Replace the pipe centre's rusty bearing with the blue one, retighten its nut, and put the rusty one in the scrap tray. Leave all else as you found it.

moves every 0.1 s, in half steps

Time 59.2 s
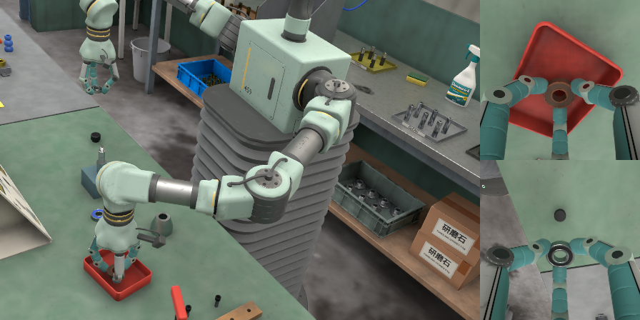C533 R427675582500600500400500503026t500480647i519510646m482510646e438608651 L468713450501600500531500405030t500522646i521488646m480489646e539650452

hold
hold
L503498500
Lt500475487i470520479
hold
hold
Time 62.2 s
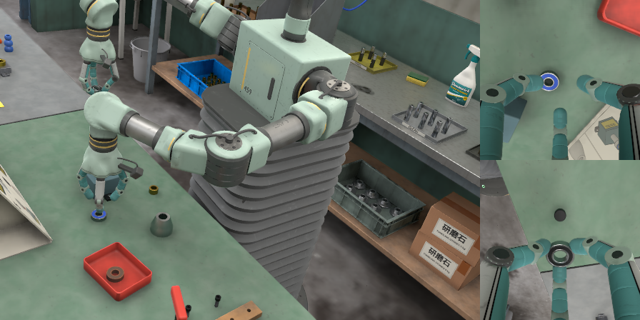C533 R427675582500600500400500503026t500480647i519510646m482510646e438608651 L450700492501600500512500401046t500531646i527485646m473485646e517643468

Rt499522488i477486486 L488548534500510500500
L498534513
L503518503
hold
hold
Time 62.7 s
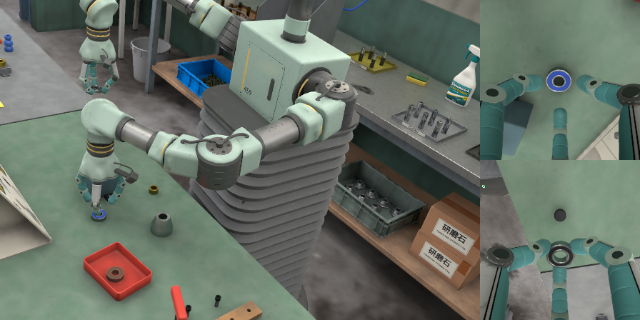C533 R427675582500600500400500503026t500480646i518511646m482510646e438608651 L449707496501600500507500400046t500531646i527485646m473485646e514647471

hold
hold
Rt499521489m525484484 L501512501
L503526503
L503536503
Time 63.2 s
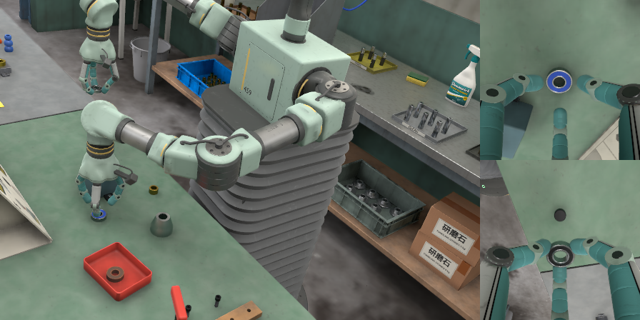C533 R427675582500600500400500503026t500480646i518511646m482510646e438608651 L448708497501600500507500400046t500531646i527485646m473485646e514649471

L504536502
L504532502
L503524500
L503514500
hold
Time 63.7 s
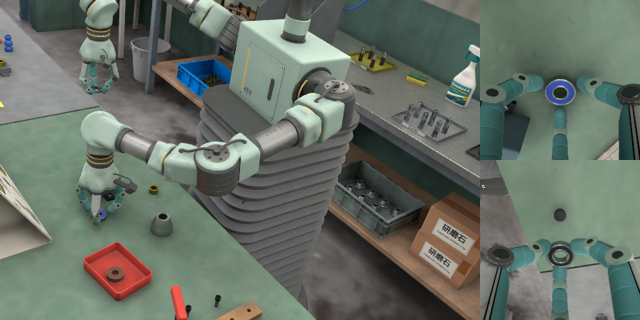C533 R427675582500600500400500503026t500480646i518511646m482510646e438608651 L448715497501600500507500400046t500531646i527485646m473485646e514653472

hold
Lt500497500i497501500m503501500
Lt500496500i496502500m503502500
Lt500496500m503502500
Lt500496500i497502500m503502500
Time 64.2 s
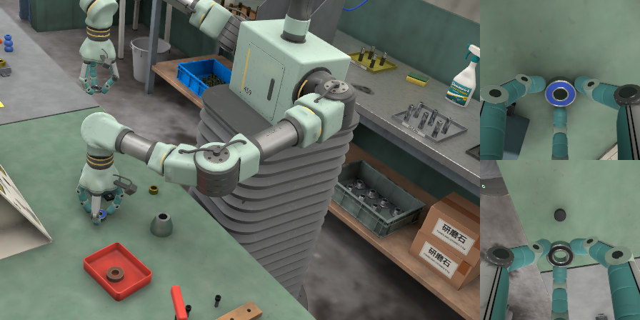C533 R427675582500600500400500503026t500480646i518511646m482510646e438608651 L448715497501600500507500400040t500528646i524486646m475486646e514653472

Lt500496500i497502500m503502500
Lt500496500i497502500m503502500
Lt500501500i501500500m503502500
Lm504502500
Lt500495498i494504498m505502498
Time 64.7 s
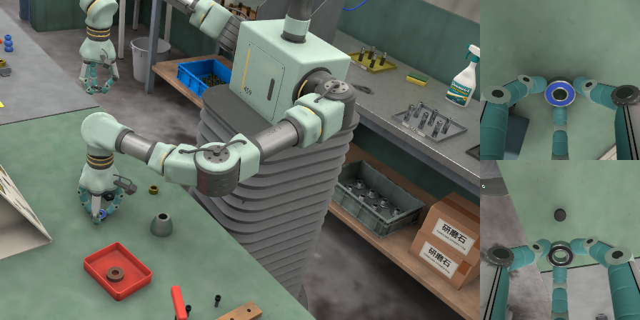C533 R427675582500600500400500503026t500480646i518511646m482510646e438608651 L448715497501600500507500400036t500527647i523487647m479488646e514653472

Lt500487496i485508494m512507494
Lt500485495i483509493m514508493
Lt500485494i482510491m516510491
Li482511491
hold
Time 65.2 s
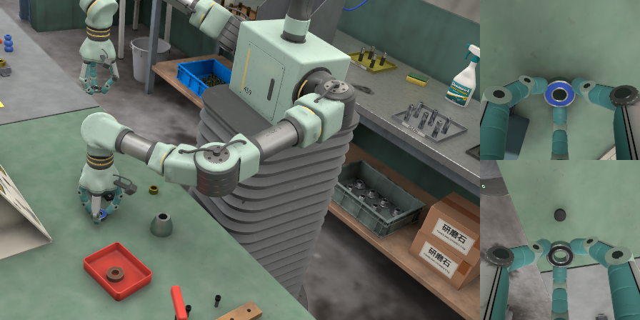C533 R427675582500600500400500503026t500480646i518511646m482510646e438608651 L448715497501600500507500400031t500524646i521488646m480488645e514653472

hold
hold
Rt499521489i478485487
L504496499
hold
hold
